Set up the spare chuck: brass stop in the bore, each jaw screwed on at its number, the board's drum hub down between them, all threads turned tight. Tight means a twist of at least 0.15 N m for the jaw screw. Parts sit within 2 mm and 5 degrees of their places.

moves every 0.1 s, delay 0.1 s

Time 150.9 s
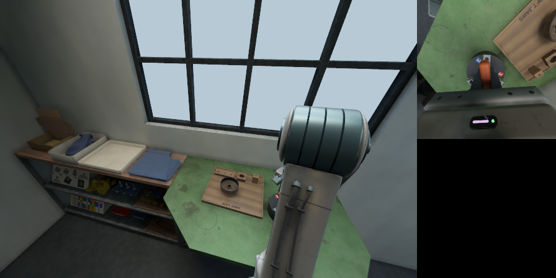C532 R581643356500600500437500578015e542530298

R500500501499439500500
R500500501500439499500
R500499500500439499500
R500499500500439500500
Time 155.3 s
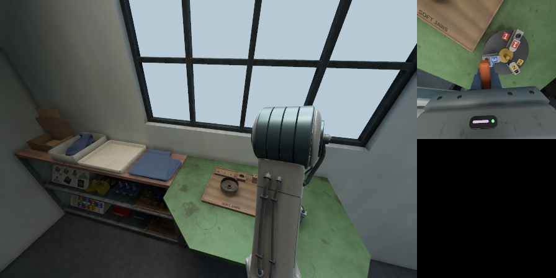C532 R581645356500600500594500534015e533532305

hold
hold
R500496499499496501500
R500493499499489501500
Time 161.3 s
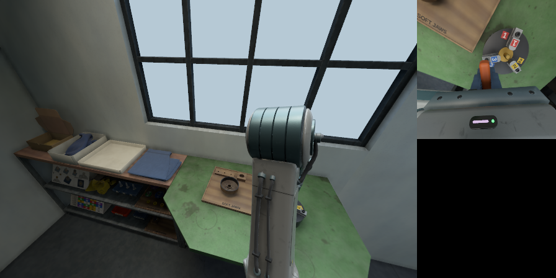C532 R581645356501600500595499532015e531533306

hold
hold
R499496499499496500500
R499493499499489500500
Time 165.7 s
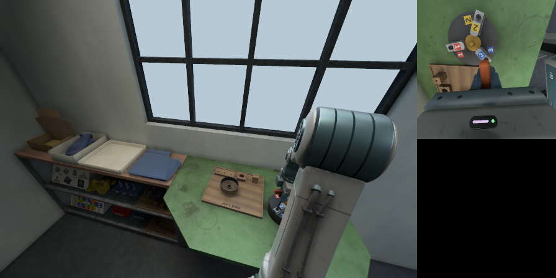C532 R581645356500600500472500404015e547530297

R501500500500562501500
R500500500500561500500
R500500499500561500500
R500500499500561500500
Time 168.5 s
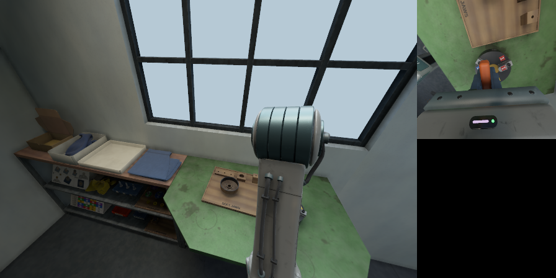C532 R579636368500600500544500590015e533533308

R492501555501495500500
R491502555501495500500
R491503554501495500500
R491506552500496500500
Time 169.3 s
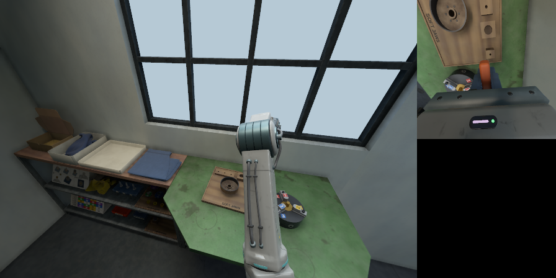C532 R572640410500600499532501595015e533554336

R499510503
R500505500
R500503499
hold
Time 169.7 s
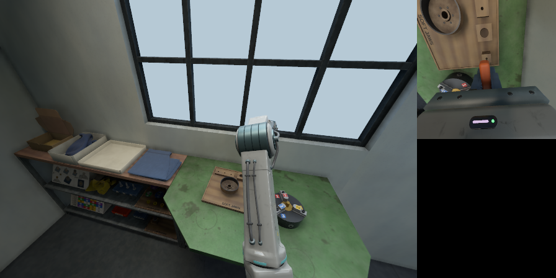C532 R572644413500600500532500595015e534557339

R500501500
hold
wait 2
R500501500
R500503500
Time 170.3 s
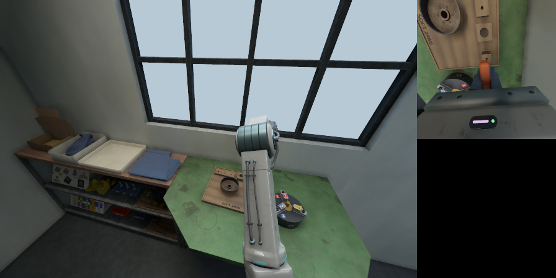C532 R572645413500600500532500595015e534557339

R500506500
R500506500
R500506500
R500505500
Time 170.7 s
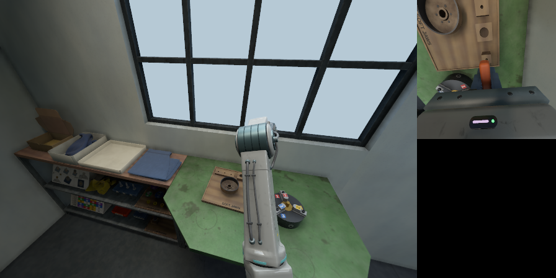C532 R572647413500600500532500595015e534558340

R500505500
R500505500
R500506500
hold
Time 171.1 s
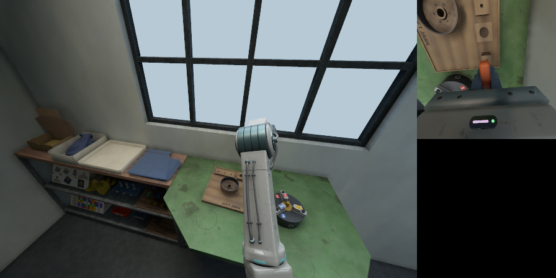C532 R572649413500600500532500595015e534559340

hold
hold
R500507500
R500514500
R500521500
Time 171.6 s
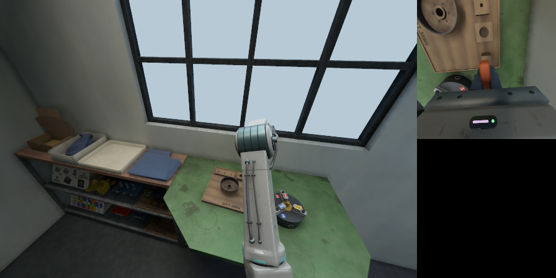C532 R572651413500600500532500595015e534559341

R500522500
R500518500
R501513500500500500517
R501507500
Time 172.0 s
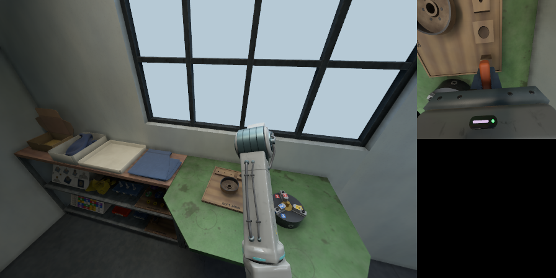C532 R572660413500600500532500595015e534563343

hold
hold
R500498500
R500490500
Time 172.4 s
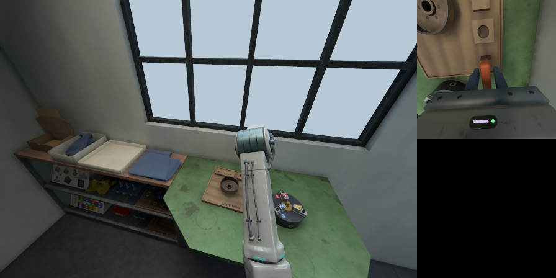C532 R572661413500600500532500595032e534563344

R500479500
R499464499
R495456498502501502500
R477462492506506509500
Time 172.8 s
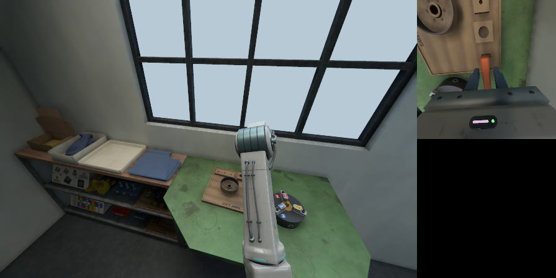C532 R572653413500600500532500595032e534560341

R458476485510511517540
R446491482513514523540
R443500482514515525540e502470465
R444508483514516525538
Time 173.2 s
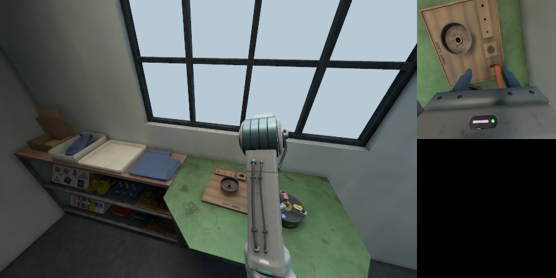C532 R558642408481597514544496590072e534547329

R445513483514515524500
R452522484513514521500
R461530487510512517500
R476533492506508511500
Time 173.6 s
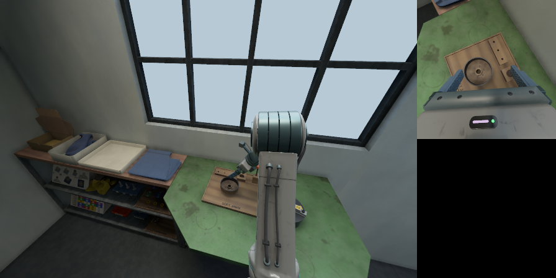C532 R535648401456581539564497577110e537540319

R489530496503504506500
R497521499
R499513500501500501500
R499507500
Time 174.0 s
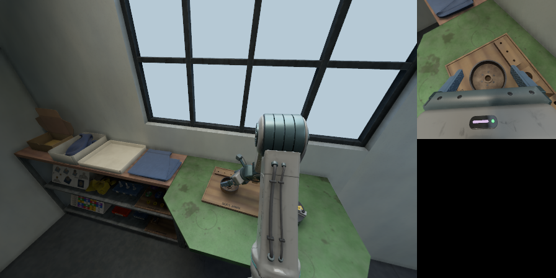C532 R528660399452574547570500572110e540543324

R500504500
R500502500
hold
hold
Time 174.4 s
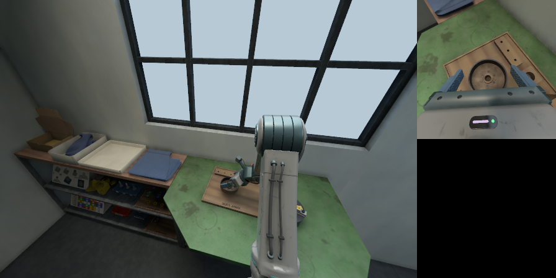C532 R528662399451573548570500572110e541545325

R501500500
hold
hold
R501506500
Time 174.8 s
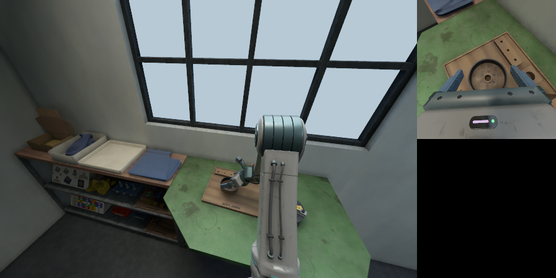C532 R528662399451573547570500572110e541545325

R502511500
R501516500
R500517500
R500516500
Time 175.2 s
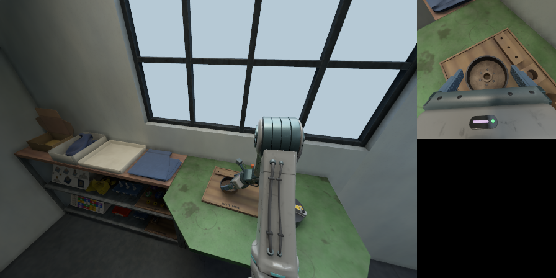C532 R529667399451573547570500572110e542547328

R500514500
R500508500
hold
hold
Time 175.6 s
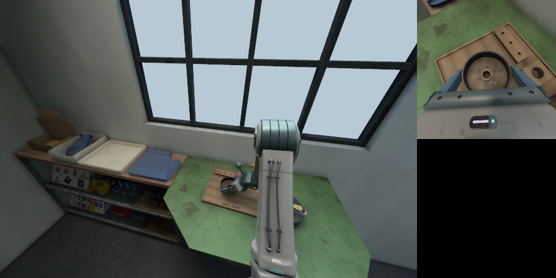C532 R529671399451573547570500572110e543551332

hold
R500500500500500500460
R500500500500500500460
R500500500500500500460
R500500500500500500490
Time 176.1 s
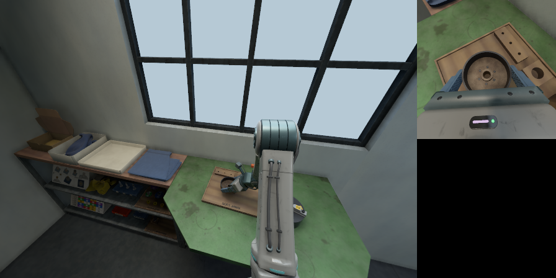C532 R529671399451573547570500572104e543551332

R500495500500500500490
R501487500500500500490
R507476497500501500500
R517466491500504500500
R529463485501506500500
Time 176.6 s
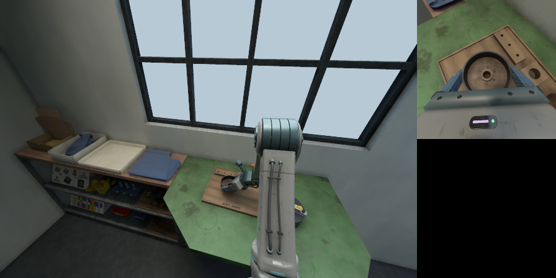C532 R530667398452574547570500572104e543548328

R539468481501508501500
R546475478500510501500
R549481477500511500500
R548484476500511500500
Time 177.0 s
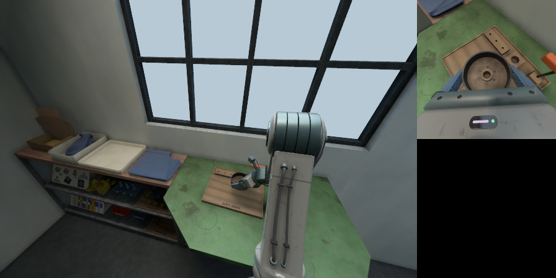C532 R544655391457574552577500563104e545539316

R548485476501511500500
R549486476500511500500
R550485476500510500500
R549486475500510500500
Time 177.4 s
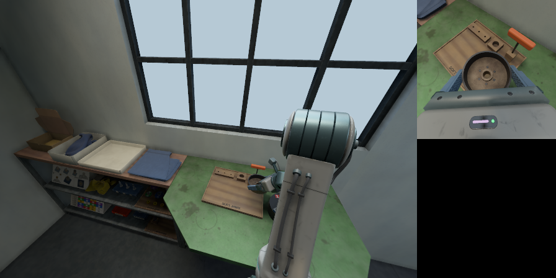C532 R564649381466573559586500550104e549535307

R549486476501511500500
R548489476501511500500
R546494477500510500500
R537501481500508500500
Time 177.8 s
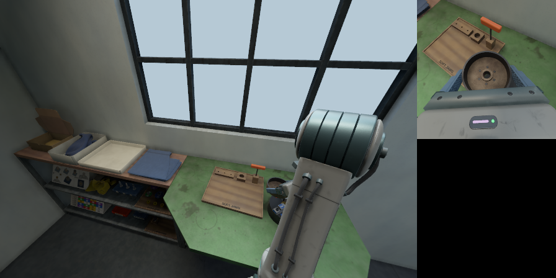C532 R584644371475573563593500537104e553533302

R524509488500505500500
R511512495500503500500
R504510498
R500506499
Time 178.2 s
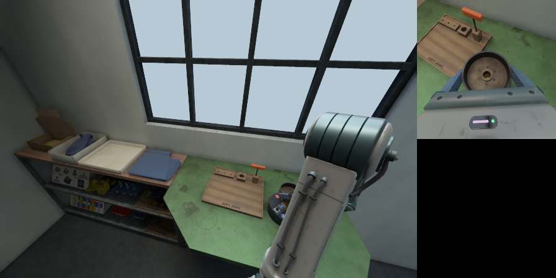C532 R596647366480574565596500529104e557535303

R499502499
R500500500
R500499499501500500500
R500499499
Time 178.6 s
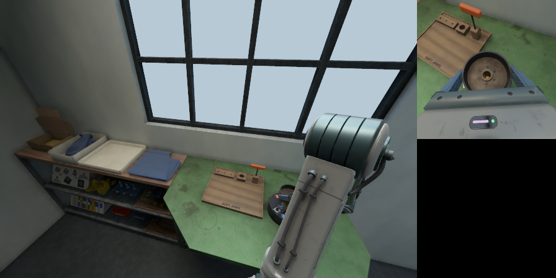C532 R596649366481574565596500528104e559536305

hold
hold
hold
R500499499499500499500
R499502499498500497500
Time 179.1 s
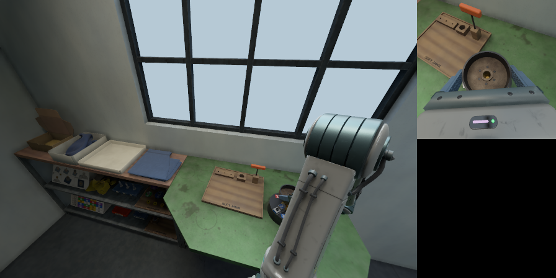C532 R596650366481573565596500528104e559536305

R498503500497500495500
R498504500497500494500
R499504499497500494500
R499504499497500496500
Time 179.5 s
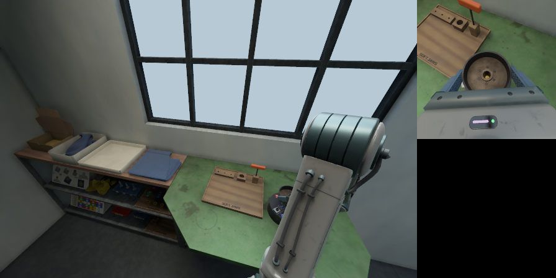C532 R595652366486577562596495528104e557536305

R499503499498500498500
R499502500499500499500
R498501501
R498500501501500501500
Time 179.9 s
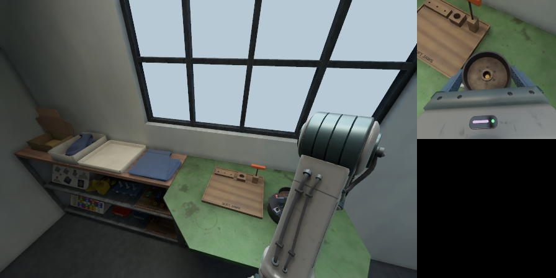C532 R595654366489580559596492529104e556536306

R500500499503500504500
R501500498505500506500
R502502498505500507500
R502502498504500506500
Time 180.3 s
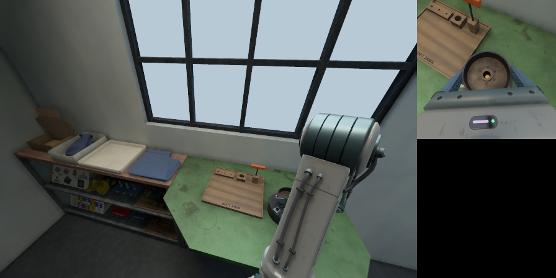C532 R595655366485577562596495528104e558537307

R501502498503500504500
R501503498
R500504498
R500504499
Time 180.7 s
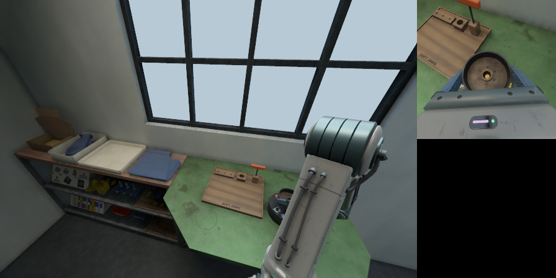C532 R595656365481573565596500528104e562539309

R500504500
R500504499
R500504499e501504506
R500502499
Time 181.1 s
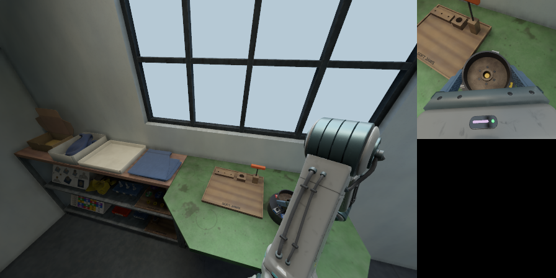C532 R596659365481573565596500528104e564541310

hold
hold
R500498499
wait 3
R500498500500500500510
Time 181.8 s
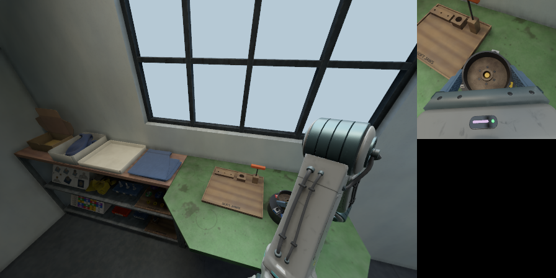C532 R596660365481573565596500528104e563541311

R500500500
hold
R500497500
R500489500
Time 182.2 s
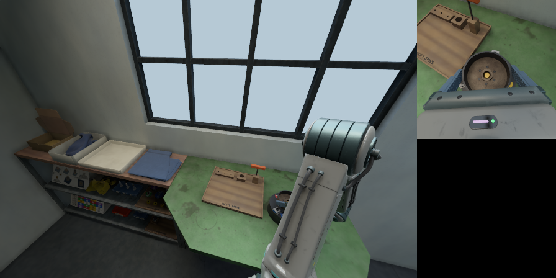C532 R596659366481573565596500528110e563541312

R501476497
R502465492
R504461484
R506464475
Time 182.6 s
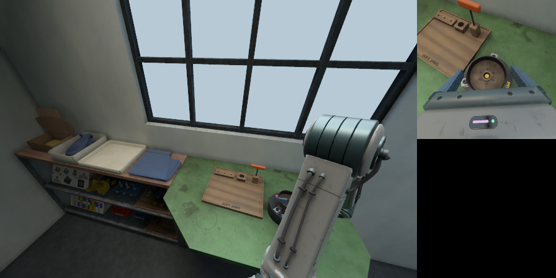C532 R596651364481573565596500528110e559537305

R507472474
R507480479
R504489488
hold
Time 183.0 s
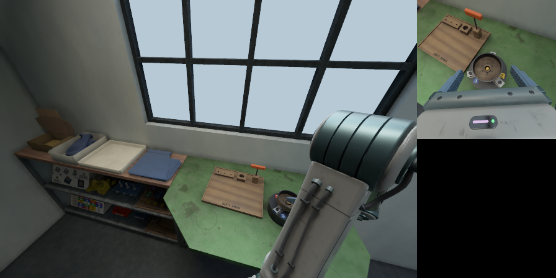C532 R599638355481573566596500528110e554531294

hold
hold
R500500500
hold
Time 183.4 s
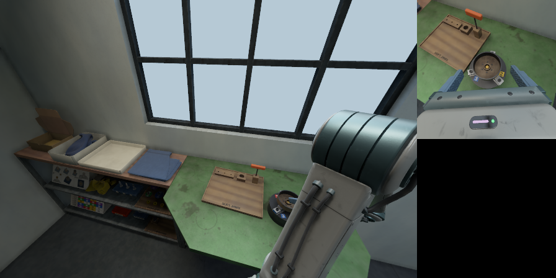C532 R599637354481573565596500528110e554530293

hold
hold
hold
hold
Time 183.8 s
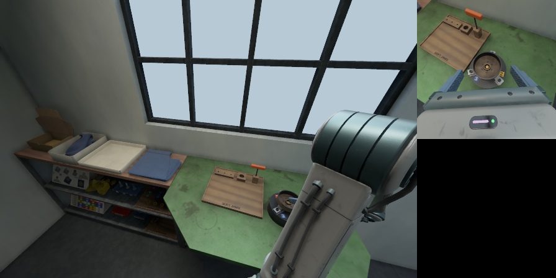C532 R599637353481573565596500528110e554530293

hold
hold
hold
hold
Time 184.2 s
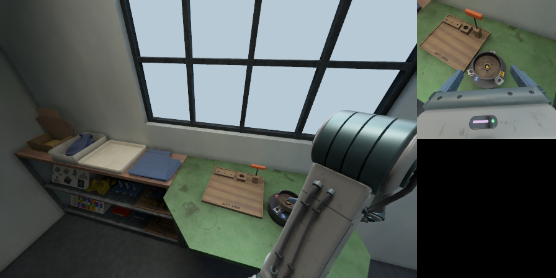C532 R599637353481573565596500528110e554530293

done
